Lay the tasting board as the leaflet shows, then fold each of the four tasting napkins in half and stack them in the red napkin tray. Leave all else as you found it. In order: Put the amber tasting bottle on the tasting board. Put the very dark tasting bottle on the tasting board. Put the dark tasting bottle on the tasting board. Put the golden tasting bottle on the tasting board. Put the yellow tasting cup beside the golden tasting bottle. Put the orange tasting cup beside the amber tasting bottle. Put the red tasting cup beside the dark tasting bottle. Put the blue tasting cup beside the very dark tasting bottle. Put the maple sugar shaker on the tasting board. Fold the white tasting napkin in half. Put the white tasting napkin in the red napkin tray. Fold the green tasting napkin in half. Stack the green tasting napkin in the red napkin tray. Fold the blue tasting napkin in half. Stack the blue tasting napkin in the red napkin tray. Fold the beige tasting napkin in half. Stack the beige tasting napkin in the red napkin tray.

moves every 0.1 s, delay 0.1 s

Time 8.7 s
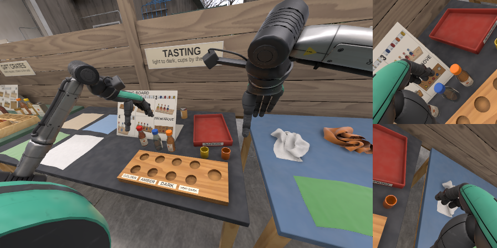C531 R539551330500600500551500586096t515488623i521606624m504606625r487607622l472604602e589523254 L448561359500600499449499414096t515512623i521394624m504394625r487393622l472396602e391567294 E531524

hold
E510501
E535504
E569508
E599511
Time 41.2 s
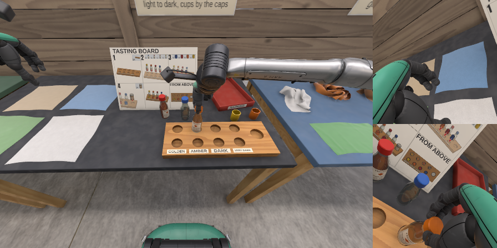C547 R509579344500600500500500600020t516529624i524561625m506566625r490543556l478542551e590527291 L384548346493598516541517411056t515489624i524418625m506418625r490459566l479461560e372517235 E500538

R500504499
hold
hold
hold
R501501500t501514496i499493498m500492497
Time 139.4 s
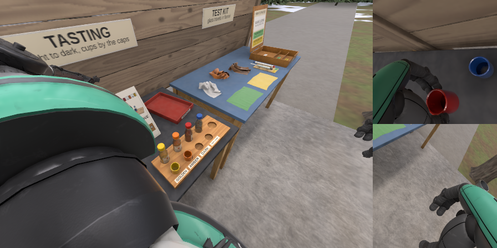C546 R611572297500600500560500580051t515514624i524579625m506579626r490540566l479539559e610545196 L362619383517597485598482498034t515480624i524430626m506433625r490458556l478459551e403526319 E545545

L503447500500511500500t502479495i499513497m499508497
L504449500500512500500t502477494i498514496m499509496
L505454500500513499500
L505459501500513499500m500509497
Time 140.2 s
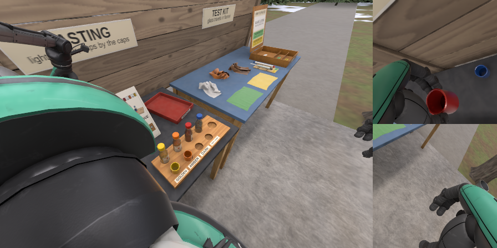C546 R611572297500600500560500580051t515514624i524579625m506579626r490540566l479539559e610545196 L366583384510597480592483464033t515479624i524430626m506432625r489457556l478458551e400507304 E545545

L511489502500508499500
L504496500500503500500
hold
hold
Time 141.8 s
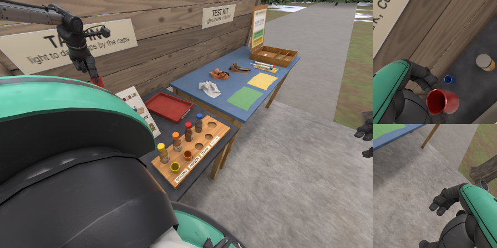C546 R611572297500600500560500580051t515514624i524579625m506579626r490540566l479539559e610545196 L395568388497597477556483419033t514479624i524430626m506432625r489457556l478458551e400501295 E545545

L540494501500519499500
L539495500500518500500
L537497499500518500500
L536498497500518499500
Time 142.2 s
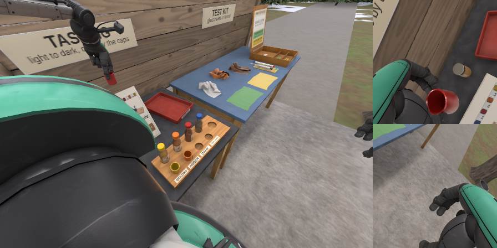C546 R611572297500600500560500580051t515514624i524579625m506579626r490540566l479539559e610545196 L412565389491597479532482407033t514479624i524430626m506432625r489457556l478458551e400500295 E545545

L536500495500517499500
L537501493500517499500
L539502491500518500500
L540504489500518500500
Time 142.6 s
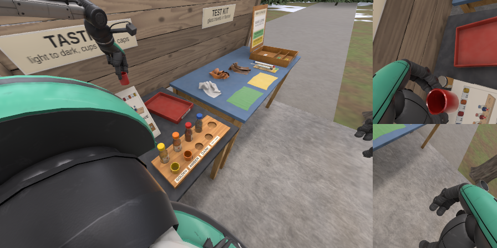C546 R611572297500600500560500580051t515514624i524579625m506579626r490540566l479539559e610545196 L427565387486597481506482402033t514479624i524430626m506432625r489457556l478458551e399502295 E545545

L540505487500518500500
L541506486500518499500
L542506485500518499500
L542507484500518500500
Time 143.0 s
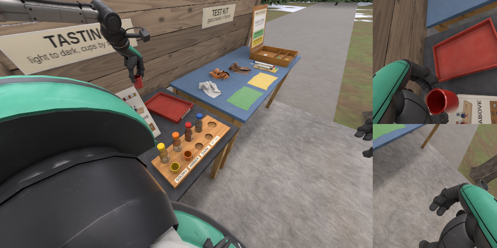C546 R611572297500600500560500580051t515514624i524579625m506579626r490540566l479539559e610545196 L445567382482597486480482404033t514479624i524430626m506432625r489457556l478458551e399504297 E545545

L542508484500518500500t503478495i498515496
L543509484500517499500
L543509484500517499500
L542509484500516500500
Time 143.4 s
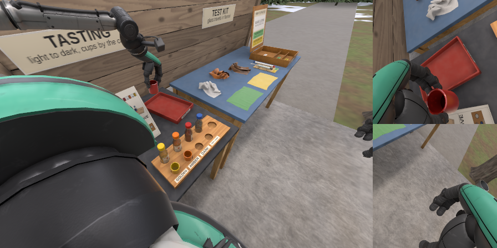C546 R611572297500600500560500580051t515514624i524579625m506579626r490540566l479539559e610545196 L463570375479597491455482412033t515479624i524431626m506433625r489457556l478458551e399507302 E545545

L541510485500515500500
L540511486500515499500
L541512487500515499500
L543513486500515500500
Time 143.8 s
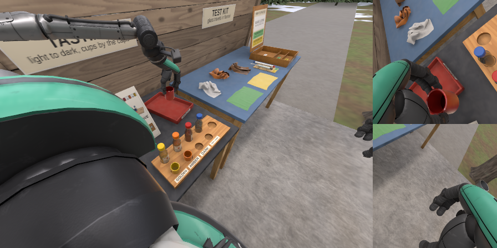C546 R611572297500600500560500580051t515514624i524579625m506579626r490540566l479539559e610545196 L480575369477597497436482425033t515480624i524431626m506433625r489457556l478458551e402512311 E545545

L545515486500515500500
L547517486500515500500
L547520487500515500500
L545522487500514499500
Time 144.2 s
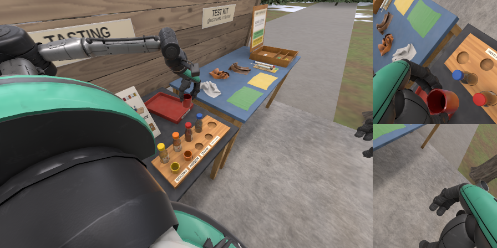C546 R611572297500600500560500580051t515514624i524579625m506579626r490540566l479539559e610545196 L500581363477597501421482441033t515480624i524431626m506433625r489457556l478458551e409528326 E545545

L541524487500512499500
L536525488500511500500
L528525490500508500500
L518526493501505500500
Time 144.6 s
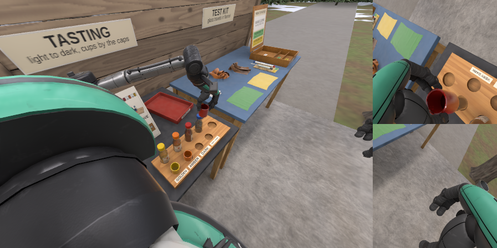C546 R611572297500600500560500580051t515514624i524579625m506579626r490540566l479539559e610545196 L517592358478597505411482457033t515480624i524431626m506433625r489457556l478458551e423554335 E545545

L506529490
L493533484500501499500
L483535478m500508498
L477537474
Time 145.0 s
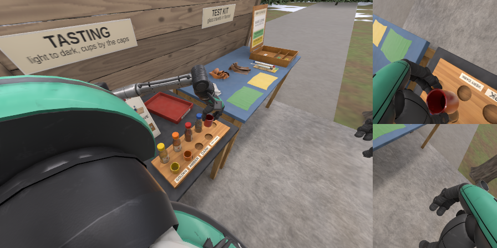C546 R611572297500600500560500580051t515514624i524579625m506579626r490540566l479539559e610545196 L520604353478597507410482461033t515480624i524431626m506433625r489457556l478458551e424559334 E545545

L479537476
L486535482
L492532491
L496528498
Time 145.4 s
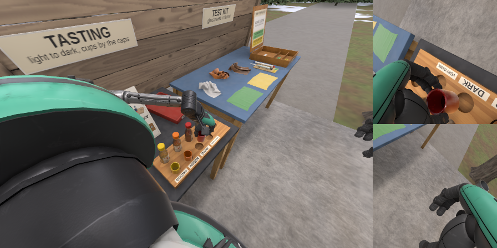C546 R611572297500600500560500580051t515514624i524579625m506579626r490540566l479539559e611545196 L512620344478597507409483461033t515479624i524431626m506433626r489457556l478458551e417553331 E545545

L498523501
L499517501
L499511500
hold
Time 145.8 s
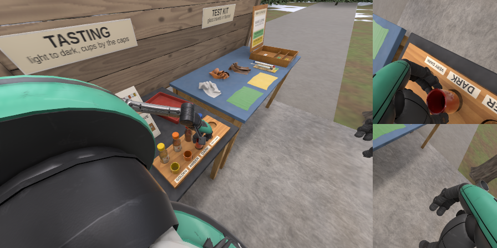C546 R611572297500600500560500580051t515514624i524579625m506579626r490540566l479539559e610545196 L511630343478597506409482461033t515479624i524431626m506433626r489457556l478458551e417557329 E545545

hold
hold
L501500502
L503502504
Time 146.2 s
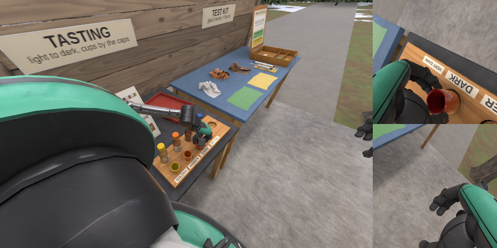C546 R611572297500600500560500580051t515514624i524579625m506579626r490540566l479539559e610545196 L511632343478597506409483461033t515479624i524431626m506433626r489457556l478458551e417557329 E545545

L502503503
L501504500
L500505500
L500507500
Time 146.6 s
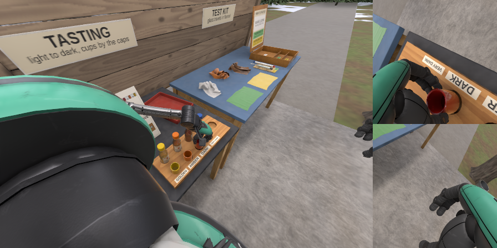C546 R611572297500600500560500580051t515514624i524579625m506579626r490540566l479539559e610545196 L512633344478597506409482462033t515479624i524431626m506433626r489457556l478458551e418559329 E545545

L500507500
L500506500
L500505499
L500504499
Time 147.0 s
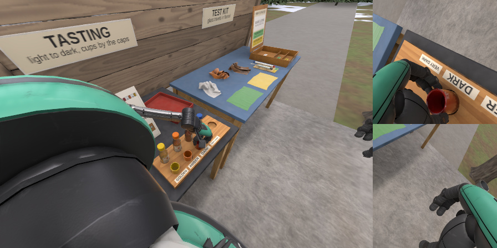C546 R611572297500600500560500580051t515514624i524579625m506579626r490540566l479539559e610545196 L512636344478597506409482461033t515479624i524431626m506433626r489457556l478458551e418561329 E545545

hold
hold
hold
Lt502489498i499508498m500504498
Lt500501500i500501500m500501500
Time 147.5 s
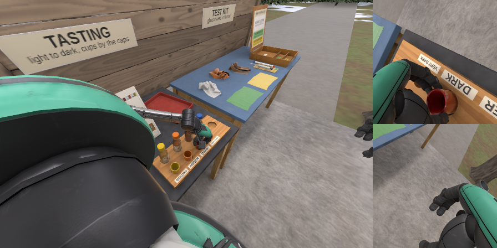C546 R611572297500600500560500580051t515514624i524579625m506579626r490540566l479539559e610545196 L512637344478597506409483461033t515480624i524431626m506433626r489457556l478458551e418562329 E545545

Li500499500m500499500
Lt500501500i500498500m500498500
Lt500501500i500498500m500497500
L500500500t500502500i500497500m500497500
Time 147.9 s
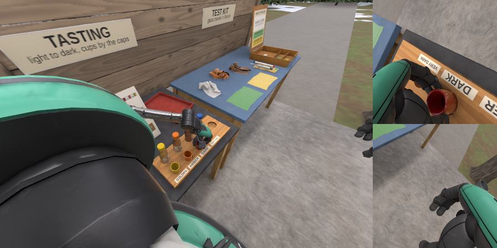C546 R611572297500600500560500580051t515514624i524579625m506579626r490540566l479539559e610545196 L512637344478597507409483461038t515482624i524428626m506431626r489457556l478458551e418562329 E545545

Lt500507500i500492500m500490500r500502504l500501503
Lt500508500i500491500m500489500r500501504
Lt500505500r500502507l501502506
Lt501500500l501501503
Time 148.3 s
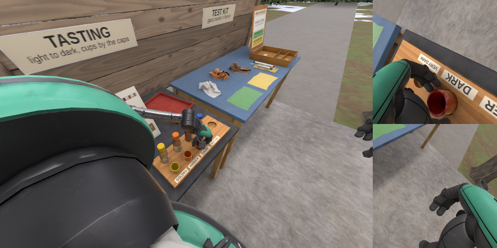C546 R611572297500600500560500580051t515514624i524579625m506579626r490540566l479539559e610545196 L512637344478597507409483461054t515489625i524420626m506420626r490458559l478460553e418562329 E545545

Lr500500503
Lt500498500m500500499r500500502l500500502
Lr500500502
hold
Lr500500502l501500502
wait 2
L500496500
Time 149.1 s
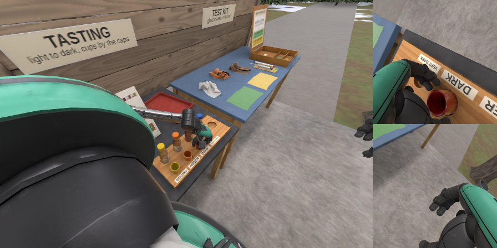C546 R611572297500600500560500580051t515514624i524579625m506579626r490540566l479539559e610545196 L512637344478597507409483461054t515488625i524419626m506419625r490459566l479461559e418562329 E545545

L500491500
L500484500
L500479499
L501474501
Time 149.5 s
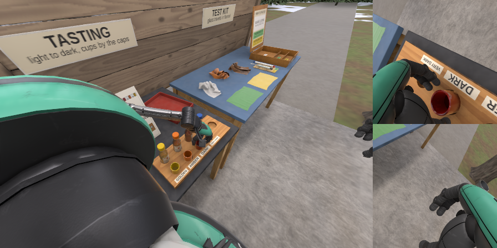C546 R611572297500600500560500580051t515514624i524579625m506579626r490540566l479539559e610545196 L512634344479597507409483461054t515488625i524419626m506419625r490459566l479461559e418560329 E545545

L503470503
L507464509500498500500
L512459514500496500500
L514457517500495500500
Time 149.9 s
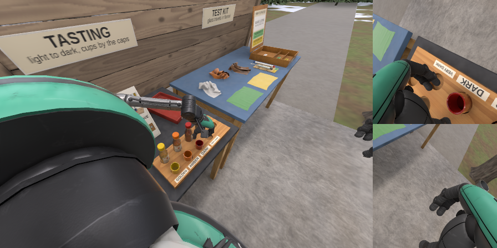C546 R611572297500600500560500580051t515514624i524579625m506579626r490540566l479539559e610545196 L513621346479597507410483460054t515488625i524419626m506419625r490459566l479461559e418555331 E545545

L513457518500495500500
L508458515500495500500
L502460513500495500500
L496459515500496500500
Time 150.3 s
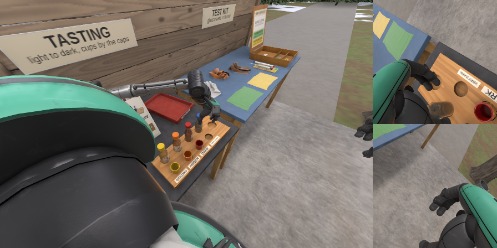C546 R611572297500600500560500580051t515514624i524579625m506579626r490540566l479539559e610545196 L518603353479598505413483454054t515488625i524419626m506419625r490459566l479461559e423557333 E545545

L492460516500497500500
L493474511500498500500
hold
L500500501
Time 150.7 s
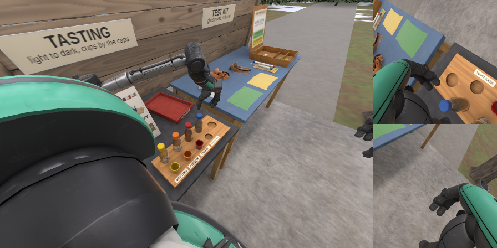C546 R611572297500600500560500580051t515514624i524579625m506579626r490540566l479539559e610545196 L516588359479598504415483450054t515488625i524419626m506419625r490459566l479461559e424554335 E545545

hold
L499497502
L492482511500498500500
L485467521500496500500
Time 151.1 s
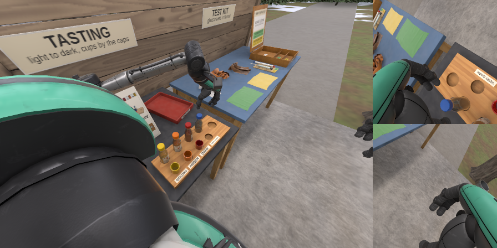C546 R611572297500600500560500580051t515514624i524579625m506579626r490540566l479539559e610545196 L516587360478598504415483450054t515488625i524419626m506419625r490459566l479461559e424554335 E545545

L480461527501496500500
L477463528501496500500
L475469529500495500500
L474474529500495500500
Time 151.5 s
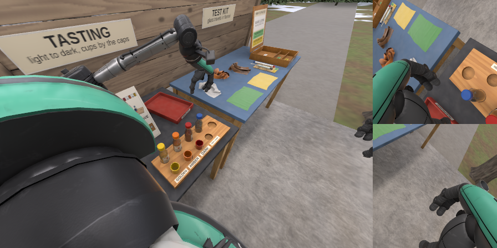C546 R611572297500600500560500580051t515514624i524579625m506579626r490540566l479539559e610545196 L508573370478598503418484445054t515488625i524419626m506419625r490459566l479461559e421548335 E545545

L474483527500495500500
L474490525500494500500
L472495524500493500500
L470498522501492500500
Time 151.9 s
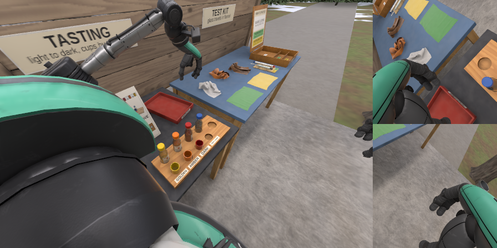C546 R611572297500600500560500580051t515514624i524579625m506579626r490540566l479539559e610545196 L497565382478598501423484438054t515488625i524419626m506419625r490459566l479461559e417542333 E545545

L466499520501491500500e479460481
L463499518501490499500e481458478
L459499517501489499500e483463476
L456499516501488499500
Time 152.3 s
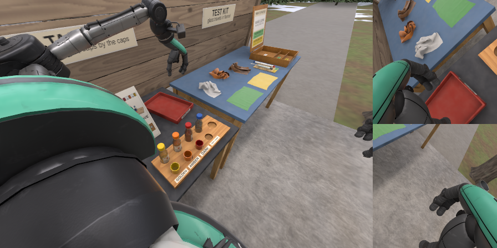C546 R611572297500600500560500580051t515514624i524579625m506579626r490540566l479539559e610545196 L483564391479598499431484429054t515488625i524419626m506419625r490459566l479461559e409528325 E545545

L454499515501487499500
L453500514501487500500
L453500512500487500500
L452500511500487500500
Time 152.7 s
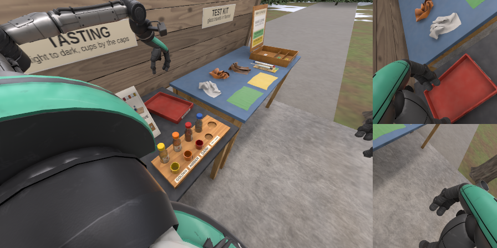C546 R611572297500600500560500580051t515514624i524579625m506579626r490540566l479539559e610545196 L464564397480598497446486417054t515488625i524419626m506419625r490459566l479461559e404517316 E545545

L452499510501487500500
L453499509501486500500
L455500508501486500500
L457500508501487500500
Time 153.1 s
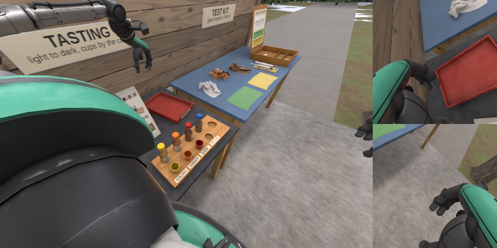C546 R611572297500600500560500580051t515514624i524579625m506579626r490540566l479539559e610545196 L443564402482598493463487408054t515488625i524419626m506419625r490459566l479461559e401512309 E545545

L456501506501487500500
L454502505501486500500
L451504503501484500500
L450505500501483500500
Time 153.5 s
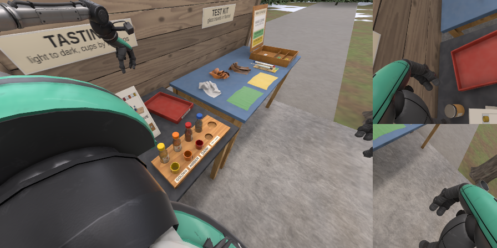C546 R611572297500600500560500580051t515514624i524579625m506579626r490540566l479539559e610545196 L424564405484598491482489402054t515488625i524419626m506419625r490459566l479461559e399511305 E545545

L448507499501483500500
L447509498501483501500
L447511497501483501500
L448512496501483501500
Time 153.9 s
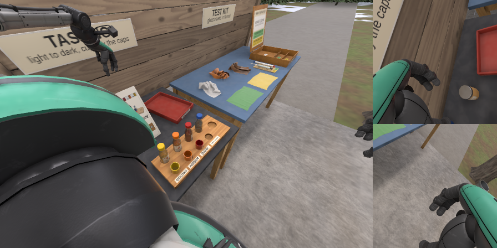C546 R611572297500600500560500580051t515514624i524579625m506579626r490540566l479539559e610545196 L402567404487598489508490401054t515488625i524419626m506419625r490459566l479461559e398510302 E545545

L450513496501483501500
L452514496501484501500
L456516496501485500500
L460516497501487500500
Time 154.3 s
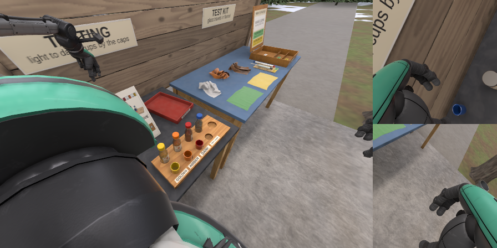C546 R611572297500600500560500580051t515514624i524579625m506579626r490540566l479539559e610545196 L380573403489599487532491406054t515488625i524419626m506419625r490459566l479461559e397511302 E545545

L466517497501489501500
L471518498501491501500
L478519500500493501500
L483520501500495501500
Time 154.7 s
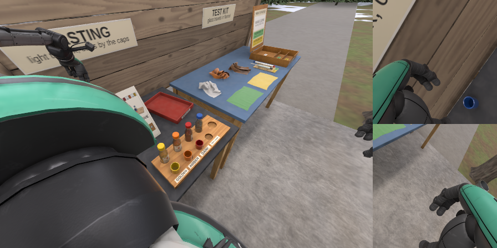C546 R611572297500600500560500580051t515514624i524579625m506579626r490540566l479539559e610545196 L365581401491599487547492412054t515488625i524419626m506419625r490459566l479461559e397515304 E545545

L487525502500497501500
L489529503500498501500
L491535503501498500500
L492540502501498500500
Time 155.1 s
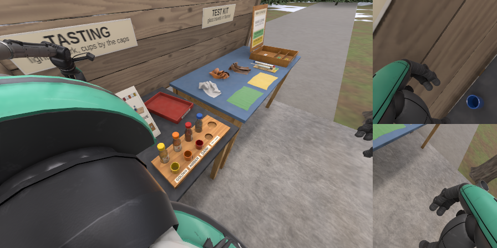C546 R611572297500600500560500580051t515514624i524579625m506579626r490540566l479539559e610545196 L359591402491599486552492415054t515488625i524419626m506419625r490459566l479461559e398520309 E545545

L493545502500498500500
L494548502
L495551502500499501500
L496552501
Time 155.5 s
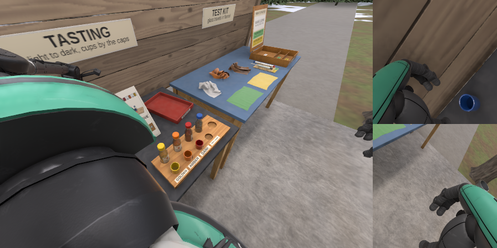C546 R611572297500600500560500580051t515514624i524579625m506579626r490540566l479539559e610545196 L356610403492599486554492416054t515488625i524419626m506419625r490459566l479461559e400529315 E545545

L498544500
L499533500
L499518500
hold
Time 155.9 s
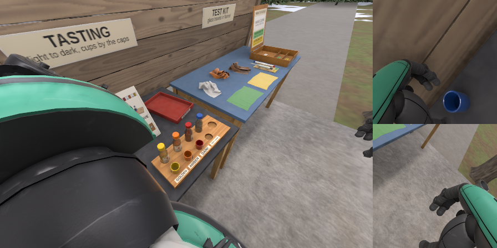C546 R611572297500600500560500580051t515514624i524579625m506579626r490540566l479539559e610545196 L355629403492599486555493417054t515488625i524419626m506419625r490459566l479461559e406539323 E545545

L499499500500499500500
hold
L500500500
L500501500
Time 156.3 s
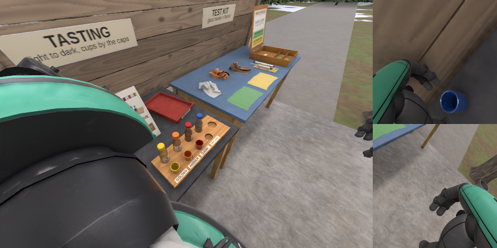C546 R611572297500600500560500580051t515514624i524579625m506579626r490540566l479539559e610545196 L354630403492599486555493417054t515488625i524419626m506419625r490459566l479461559e407541324 E545545

L500505500501500500500
L499509500
L499512500
L499512500
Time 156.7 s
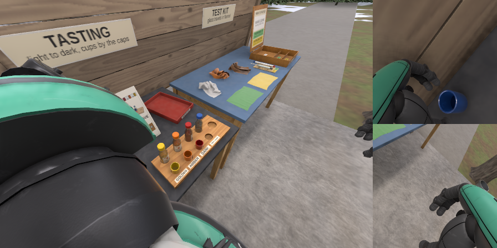C546 R611572297500600500560500580051t515514624i524579625m506579626r490540566l479539559e610545196 L354632403492599487555493417054t515488625i524419626m506419625r490459566l479461559e408542325 E545545

L500512500
L500511500
L500509500
L500507500
